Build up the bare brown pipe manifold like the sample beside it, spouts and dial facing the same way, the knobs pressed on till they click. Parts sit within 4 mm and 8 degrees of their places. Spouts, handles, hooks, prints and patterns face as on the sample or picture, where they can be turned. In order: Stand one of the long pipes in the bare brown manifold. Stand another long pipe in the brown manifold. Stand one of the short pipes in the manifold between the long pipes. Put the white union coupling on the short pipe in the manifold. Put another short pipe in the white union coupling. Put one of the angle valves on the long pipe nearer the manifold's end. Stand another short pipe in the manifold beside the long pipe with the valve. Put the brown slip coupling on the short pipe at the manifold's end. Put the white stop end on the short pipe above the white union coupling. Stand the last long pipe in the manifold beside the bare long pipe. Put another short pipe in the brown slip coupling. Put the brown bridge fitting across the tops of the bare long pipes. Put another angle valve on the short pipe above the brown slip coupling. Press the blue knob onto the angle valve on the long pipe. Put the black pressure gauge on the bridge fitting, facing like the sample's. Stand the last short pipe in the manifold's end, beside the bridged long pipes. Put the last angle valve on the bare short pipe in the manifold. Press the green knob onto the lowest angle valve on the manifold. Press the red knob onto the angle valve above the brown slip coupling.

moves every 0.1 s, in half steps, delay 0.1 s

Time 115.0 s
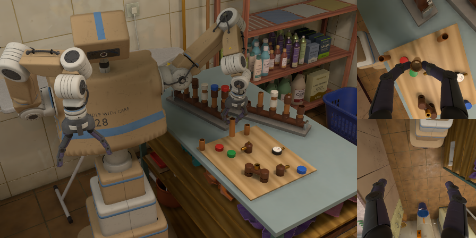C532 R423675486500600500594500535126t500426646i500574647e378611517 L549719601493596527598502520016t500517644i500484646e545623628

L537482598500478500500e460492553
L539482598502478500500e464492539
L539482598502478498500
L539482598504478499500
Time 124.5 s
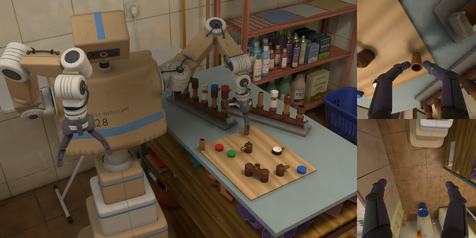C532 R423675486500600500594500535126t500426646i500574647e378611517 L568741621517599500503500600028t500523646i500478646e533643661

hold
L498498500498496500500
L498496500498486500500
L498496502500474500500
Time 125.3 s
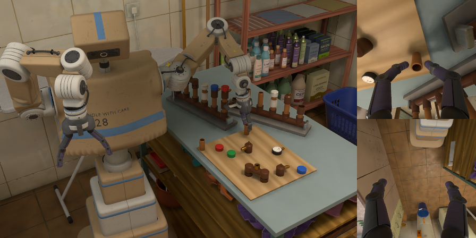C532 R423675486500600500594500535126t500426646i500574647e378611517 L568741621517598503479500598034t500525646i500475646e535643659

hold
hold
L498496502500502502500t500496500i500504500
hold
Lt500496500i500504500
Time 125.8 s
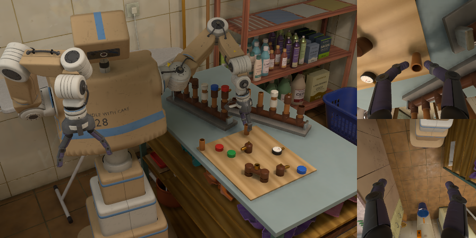C532 R423675486500600500594500535126t500426646i500574647e378611517 L568741621517599503478500598030t500523646i500477646e535643659

Lt500496500i500504500
Lt500496500i500504500
Lt500496500i500504500
Lt500497499i500505498
Lt500489496i500517493
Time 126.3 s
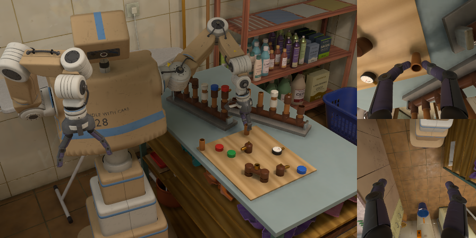C532 R423675486500600500594500535126t500426646i500574647e378611517 L568741621516599503479500598022t500519646i500481647e535643659

Lt500481491i500528486
Lt500479490i500531485
Lt500479490
hold
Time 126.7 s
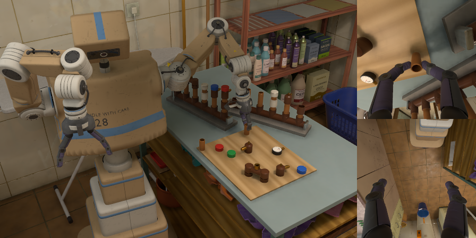C532 R423675486500600500594500535126t500426646i500574647e378611517 L568741621516599503479500598018t500517645i500483645e535643659

hold
L500476502t500469482i500544471
L504452503500502500500t500461473i500553456
L520432505500508500500t500460472i500553455e482478502
L537424507500516500500t500461473
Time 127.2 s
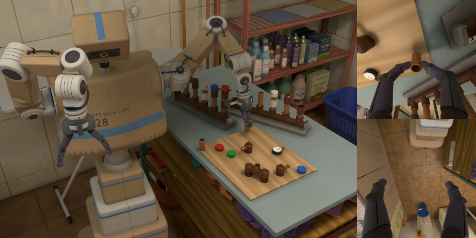C532 R424675486500600500594500535126t500426646i500574647e378611517 L568736621517599503479500598017t500516645i500483645e533641659

L559430510500524502500
L577438513500530502500
L585446512500534502500
L585452514500534500500
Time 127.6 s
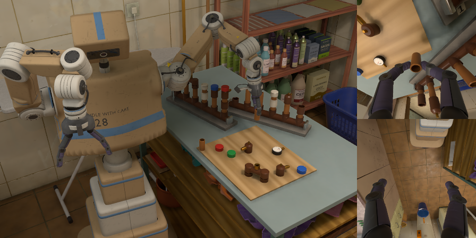C532 R423675486500600500594500535126t500426646i500574647e378611517 L581721623515599500496500600016t500516644i500483645e532636657

L585454516498534498500
L589450516498534498500
L585452516498534498500
L589452514498536498500
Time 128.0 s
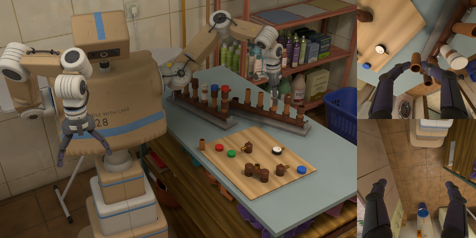C532 R423675486500600500594500535126t500426646i500574647e378611517 L600711626514599495522502598016t500516644i500483645e539632648

L587454516499534496500
L589460516499532494500e561522397
L579492513499530494500e555548423
L563522513501526496500
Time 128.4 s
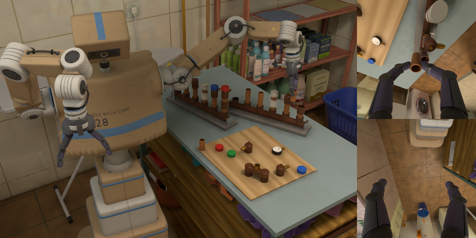C532 R424675486500600500594500535126t500426646i500574647e377611517 L620702629513599490546503589016t500516644i500483645e552633627

L535538513500514498500
L511536508
L498520502499500496500
hold
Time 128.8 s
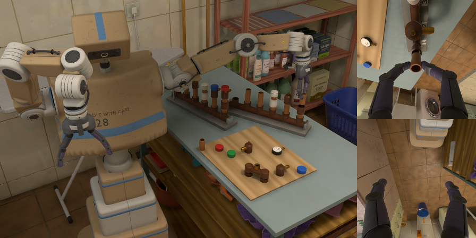C532 R424675486500600500594500535126t500426646i500574647e377611517 L629710630512599489557503582016t500516644i500483645e559644622

hold
hold
L498500502
L495506503
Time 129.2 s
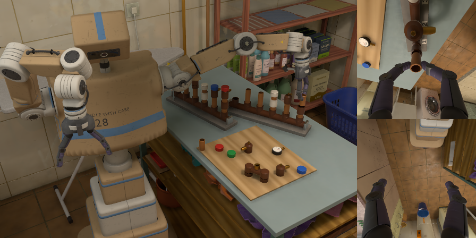C532 R423675486500600500594500535126t500426646i500574647e377611517 L629710630513598488557502582016t500516644i500483645e559644622

L494514503500498500500
L494520501
L496524501
L496532501
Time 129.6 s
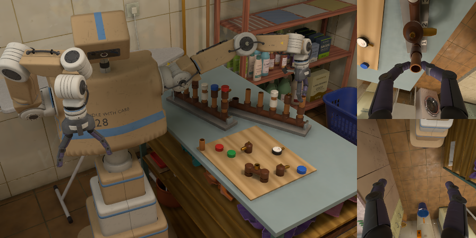C532 R423675486500600500594500535126t500426646i500574647e377611517 L629713630513598488556502582016t500515644i500482645e559644623

L498526502
L497522504
L497520504
L498522502502500502500
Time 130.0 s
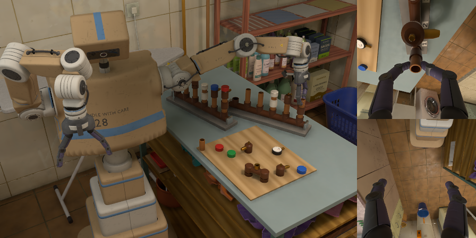C532 R423675486500600500594500535126t500426646i500574647e378611517 L629716630514598488557502582016t500515643i500482645e559646624

hold
hold
hold
hold
L498498502
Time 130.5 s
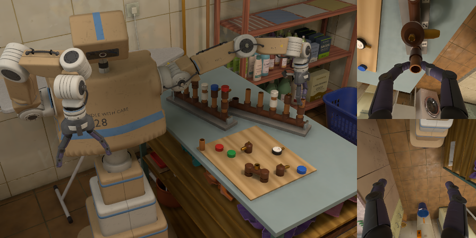C532 R423675486500600500594500535126t500426646i500574647e378611517 L629716630513598489557502582016t500515643i500482645e559647623

L496498501
hold
hold
hold
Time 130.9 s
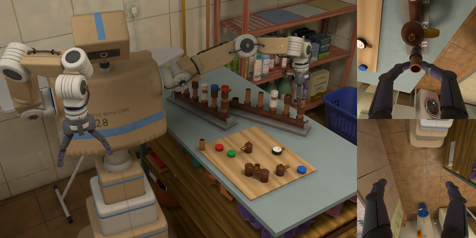C532 R424675486500600500594500535126t500426646i500574647e378611517 L629716630512599489557502582016t500515643i500482645e559646623

hold
L496496501
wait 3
Lt500467479i500550464
L496498501t500485493i500525489
L496500501t500501500i500500501
Lt500502500i500498500
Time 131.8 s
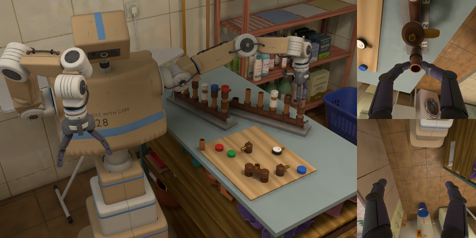C532 R423675486500600500594500535126t500426646i500574647e377611517 L629716630512599489557502582018t500516644i500482646e559646623

Lt500504500i500496500
Lt500508501i500494500
Lt500509502i500493500
Lt500506502
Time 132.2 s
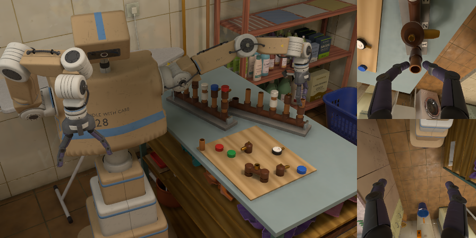C532 R424675486500600500594500535126t500426646i500574647e377611517 L629717630512599489557502582030t500523644i500476646e559646623

Li500498500
hold
hold
L494478499
L491456495
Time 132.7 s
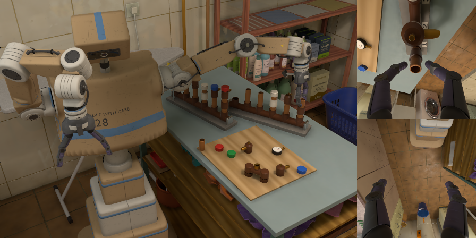C532 R423675486500600500594500535126t500426646i500574647e377611517 L629716630512599489557502582038t500527646i500473646e559646623

L476448472500502502500
L455456445502502502500
L441480427504502503500
L432502420503504505500
